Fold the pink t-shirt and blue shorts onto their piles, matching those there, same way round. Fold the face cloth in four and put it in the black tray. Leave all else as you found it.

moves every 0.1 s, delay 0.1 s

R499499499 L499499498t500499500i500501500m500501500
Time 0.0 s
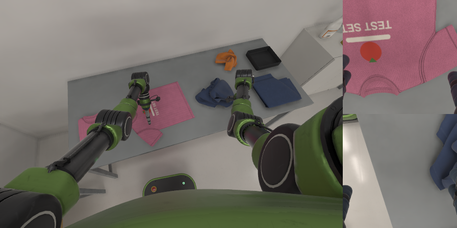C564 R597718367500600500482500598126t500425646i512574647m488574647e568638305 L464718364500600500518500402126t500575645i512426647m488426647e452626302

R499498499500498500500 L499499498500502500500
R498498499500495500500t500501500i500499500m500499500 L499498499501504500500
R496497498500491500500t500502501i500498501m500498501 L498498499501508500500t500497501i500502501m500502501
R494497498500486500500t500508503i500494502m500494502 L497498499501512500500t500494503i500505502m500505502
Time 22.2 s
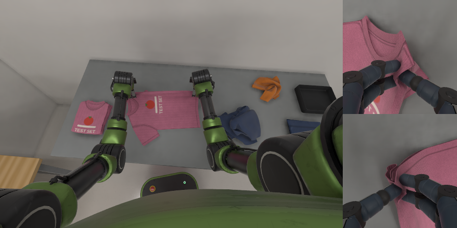C564 R536696385500600500486500401000t500494641i512508644m488507644e548650283 L443696382500600500478500598000t500506642i512493644m488492644e445644278

R485474514500497500500 L485474503500497500500
R484474514 L484474503500496500500
R484475514500498500500 L484474503500496500500
R484474515500497500500 L484475502499496500500
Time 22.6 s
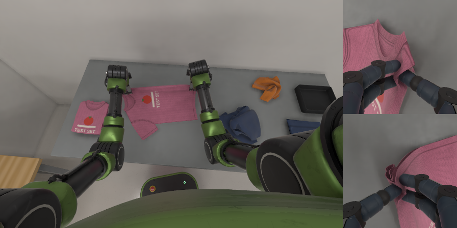C564 R531689390500600500489500401000t500494641i512508644m488507644e546648288 L439688383500600501475500597000t500506642i512493644m488492644e444643280

R484474515500497500500 L485475501499496500500
R484474515500497500500 L485474502500496501500
R484474514500497500500 L486474502500496501500
R484474514500497500500 L486474502500496500500
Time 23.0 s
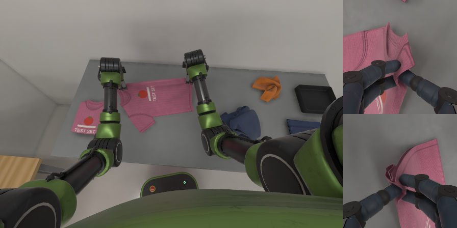C564 R525679396500600500492500400000t500494641i512508644m488507644e543644297 L433679384500600500469500595000t500506642i512493644m488492644e442641283

R485474513500497500500 L487474502500496500500
R486474513500497500500 L487474502500496500500
R487474513500497500500 L488474502500497500500
R487474512500497500500 L488474501500497500500
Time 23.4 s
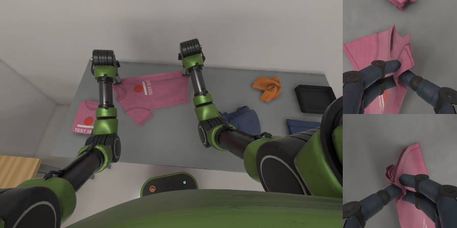C564 R521671400500600500495500400000t500494641i512508644m488507644e540641302 L429671385500600500466500594000t500506642i512493644m488492644e441640286

R486474512 L488473502500497500500
R486473512500497500500 L488473502500496500500
R486473513 L489474502500496500500
R487474513500497500500 L489474501500496500500
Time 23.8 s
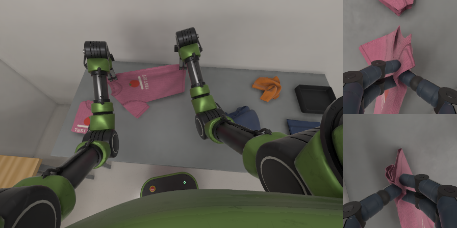C564 R516663405500600500499500400000t500494641i512508644m488507644e538636309 L425662386500600500462500592000t500506642i512493644m488492644e439638289

R487474513500497500500 L489474501500497500500
R487474512501497500500 L489474501500497501500
R486473512501497500500 L489474502500496501500
R486474512500497500500 L490474501500496500500
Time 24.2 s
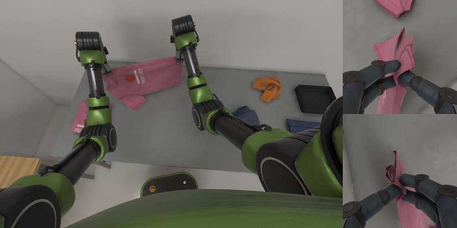C564 R511654410500600500502500400000t500494641i512508644m488507644e535631315 L421654387500600500458500591000t500506642i512493644m488492644e437635293

R486474513500497500500 L490473502500496500500
R487474513500497500500 L490474501500496500500
R487474513500497501500 L490474502500496500500
R487474512500497501500 L490475501
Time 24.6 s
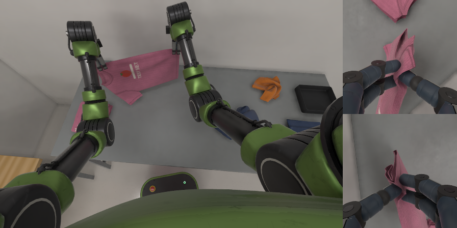C564 R506645414501600500506500400000t500494641i512508644m488507644e531624321 L417645388500600500454500589000t500506641i512493644m488492644e436631297

R488475511500497500500 L490475501500497500500m500516493
R489477510 L491478500500497500500
R491482508501498500500 L493481500500497500500
R493486506 L496486500t500482490i500515493
